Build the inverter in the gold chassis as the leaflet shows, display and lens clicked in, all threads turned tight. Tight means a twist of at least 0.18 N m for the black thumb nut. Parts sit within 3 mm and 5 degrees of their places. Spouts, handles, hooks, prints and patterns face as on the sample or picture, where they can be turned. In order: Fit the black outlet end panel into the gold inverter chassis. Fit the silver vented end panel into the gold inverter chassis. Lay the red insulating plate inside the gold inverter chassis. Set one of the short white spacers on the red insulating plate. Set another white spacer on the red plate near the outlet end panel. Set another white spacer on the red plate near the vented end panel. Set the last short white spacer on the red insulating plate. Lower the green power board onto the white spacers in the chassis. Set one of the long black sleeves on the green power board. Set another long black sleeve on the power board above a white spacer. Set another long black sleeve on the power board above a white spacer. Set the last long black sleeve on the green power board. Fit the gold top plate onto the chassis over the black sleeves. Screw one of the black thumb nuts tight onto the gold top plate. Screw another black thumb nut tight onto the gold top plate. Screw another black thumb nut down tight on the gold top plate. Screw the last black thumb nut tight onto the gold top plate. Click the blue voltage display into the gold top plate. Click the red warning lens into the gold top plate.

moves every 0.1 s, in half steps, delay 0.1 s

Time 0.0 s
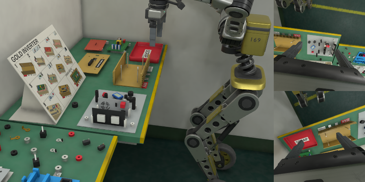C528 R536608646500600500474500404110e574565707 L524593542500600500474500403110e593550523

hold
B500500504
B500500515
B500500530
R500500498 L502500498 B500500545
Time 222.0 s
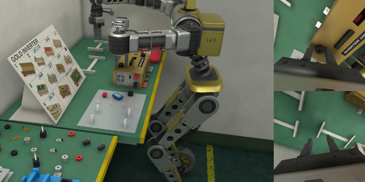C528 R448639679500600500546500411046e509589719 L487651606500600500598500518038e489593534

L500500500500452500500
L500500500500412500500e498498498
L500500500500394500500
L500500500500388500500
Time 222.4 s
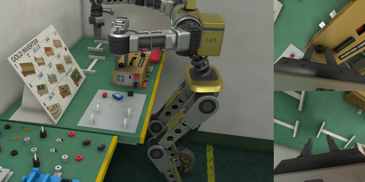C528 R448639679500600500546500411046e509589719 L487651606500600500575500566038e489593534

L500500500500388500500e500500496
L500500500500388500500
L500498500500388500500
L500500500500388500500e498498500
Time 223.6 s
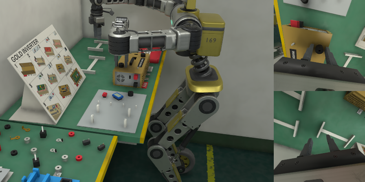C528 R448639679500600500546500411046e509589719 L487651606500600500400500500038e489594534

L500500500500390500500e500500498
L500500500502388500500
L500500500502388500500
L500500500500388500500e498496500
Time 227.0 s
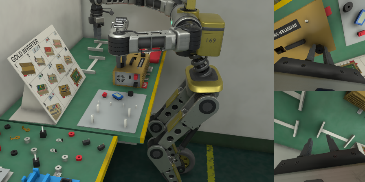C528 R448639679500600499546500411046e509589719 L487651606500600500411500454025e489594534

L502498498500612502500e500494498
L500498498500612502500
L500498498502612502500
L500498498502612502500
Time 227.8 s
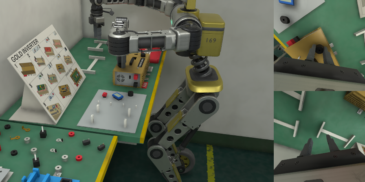C528 R448639679500600500546500411046e509589719 L487651606500600499454500589025e489594534

L500498498502612500500
L500498500502612500500e500496498
L500498500500612500500
L500498500500612500500
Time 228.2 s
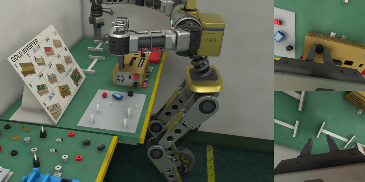C528 R448639679500600500546500411046e509589719 L487651606500600500536500593025e489593534

L500498500500612500500
L500498500500612500500
L500498500500604500513e498496498
L500498500500564500500
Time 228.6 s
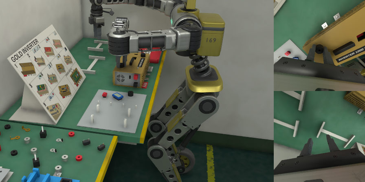C528 R448639679500600500546500411046e509589719 L487651606500600500596500528034e489594534

L500498500500524500500
hold
L500500500500492500500
L500500500500452500500
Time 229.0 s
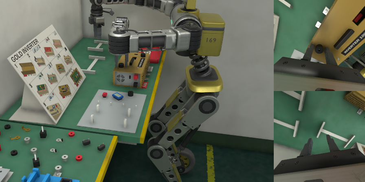C528 R448639679500600500546500411046e509589719 L487650606499600500598500518038e489593534

L500500500500410500500
L500500500500392500500e498498500
L500500500500390500500
L500500500500388500500
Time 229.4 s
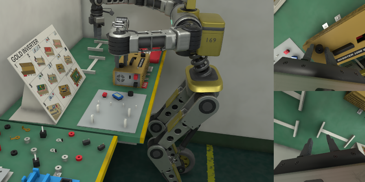C528 R448639679500600500546500411046e509589719 L487650606499600500567500574038e489593534

L500500500502388500500e498500500
L500500500502388500500
L500500500500388500500
L500500500500390498500e498498502
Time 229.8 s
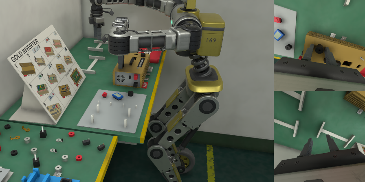C528 R448639679500600500546500411046e509589719 L487651606499600500479500598038e489594534

L500500500500390500500
L500500500500388500500
L500500500500388500500
L500500500500388500500e498496500
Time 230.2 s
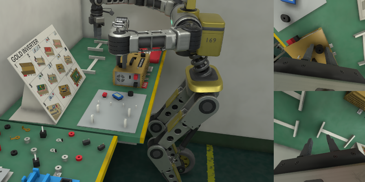C528 R448639679500600500546500411046e509589719 L487651606500600500419500559038e489594534

L500500500500388500500
L500500500502390500500
L500500500502390500500
L500500500500388500500
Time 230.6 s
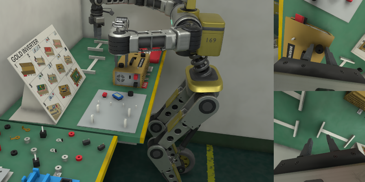C528 R448639679500600500546500411046e509589719 L487651606499600500402499480038e489594534

L500500500500388498500e498496502
L500500500500388498500
L500500500500388500500
L500500500500388500500
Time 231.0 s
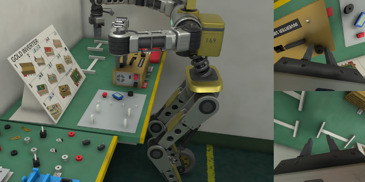C528 R448639679500600500546500411046e509589719 L487651606500600500450500414038e489594534

L500500500500390500500
L500500500500388500500
L500500500502388500500e500496500
L500500500502390500500
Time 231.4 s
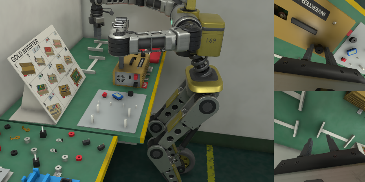C528 R448639679500600500546500411046e509589719 L487651606500600500540500408038e489595534

L500500500500390500500
L500500500500388500500
L500500500500396500500
L500500500500434500500
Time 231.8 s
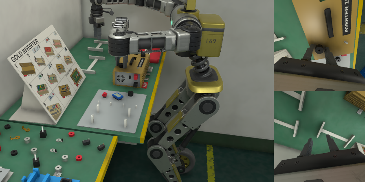C528 R448639679500600500546500411046e509590719 L487651606500600500591500458038e489595534

L500500500500476500500
hold
L500500500500500500462
hold
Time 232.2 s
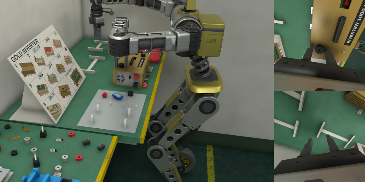C528 R448639679500600500546500411046e509590719 L487651606500600500597500476026e489595534

hold
hold
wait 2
L500500500500548500500
L500500500500594500500e500496502
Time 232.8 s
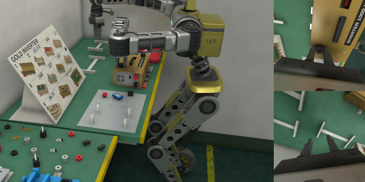C528 R448639679500600500546500411046e509590719 L487651606500600500593500463025e489596534

L500500500500610500500
L502500500500610500500
L502500500500612500500
L502500500500612500500e500492498
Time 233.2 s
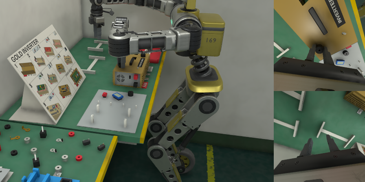C528 R448639679500600500546500411046e509589719 L487651606500600500536500407025e489595534

L502500500500612500500
L502500500500612502500
L502500500500612502500
L502500500500612502500
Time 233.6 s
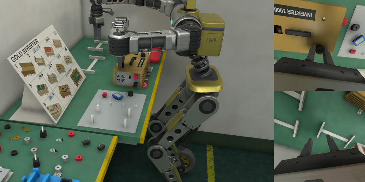C528 R448639679500600500546500411046e509589719 L487651606500600500446500416025e489595534

L502500500500612502500e500494498
L500500500500612502500
L500500498500612502500
L500500498500612502500
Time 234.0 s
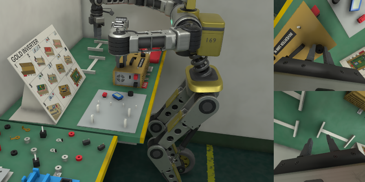C528 R448639679500600500546500411046e509589719 L487651606500600500403500474025e489594534

L500500498500612502500
L500500498500612502500e500494498
L500500498500612502500
L500500498500610502500
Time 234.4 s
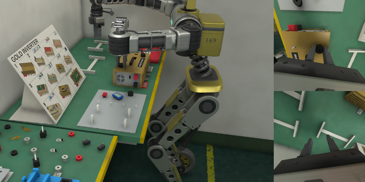C528 R448639679500600500546500411046e509589719 L487651606500600500422500563025e489594534

L500500500502610502500
L500498500502612502500e500494498
L500498500502612502500
L500498500502612500500
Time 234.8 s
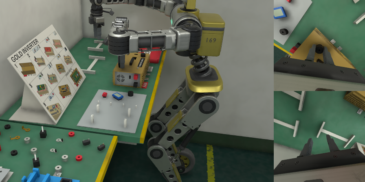C528 R448639679500600499546500411046e509589719 L487651606500600500484500599025e489593534

L500498500502612500500
L500498500502612500500
L500498500502612500500e500496498
L500498500500612500500
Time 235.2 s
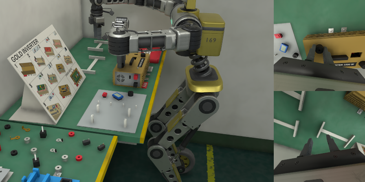C528 R448639679500600500546500411046e509589719 L487651606500600500563500578025e489593534

L500498500500612500500
L500498500500604500513
L500498500500564500500
L500500500500522500500
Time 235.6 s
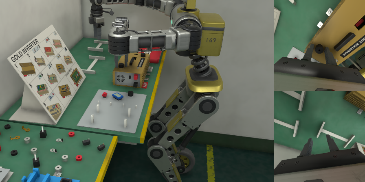C528 R448639679500600500546500411046e509589719 L487650606499600500598501520038e489594534

L500500500500504500500
L500500500500492500500
L500500500500454500500e498496498
L500500500500412500500
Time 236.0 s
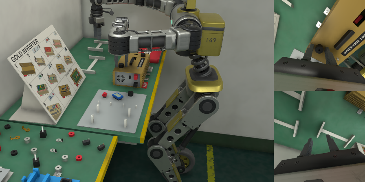C528 R448639679500600500546500411046e509589719 L487650606499600500591501541038e489593534

L500500500500392500500
L500500500502388500500e500500498
L500500500502388500500
L500500500500388500500
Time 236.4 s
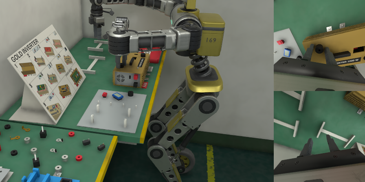C528 R448639679500600500546500411046e509589719 L487650606499600500541500591038e489593534

L500502500500388498500e498498500
L500500500500390500500
L500500500500390500500
L502500500500388500500
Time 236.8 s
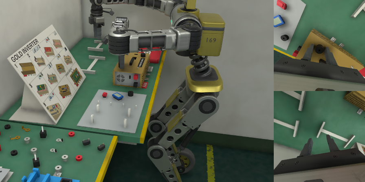C528 R448639679500600500546500411046e509589719 L487651606500600500460500592038e489594534

L500500500500388500500
L500500500500388500500e498496500
L500500500502388500500
L500500500502388500500
